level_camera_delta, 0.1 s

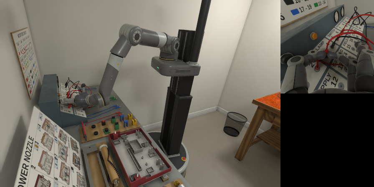R -437 491 873, -86 30 41, 49 32 81, 4, tips 0 -17 159, 30 94 177, 0 10 161, -30 94 176. Base. Camera 609, 3 43 90, 100 -6 0

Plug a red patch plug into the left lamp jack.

R498508501500500499496t500519487i500499500m500471478r500500500 B500500500
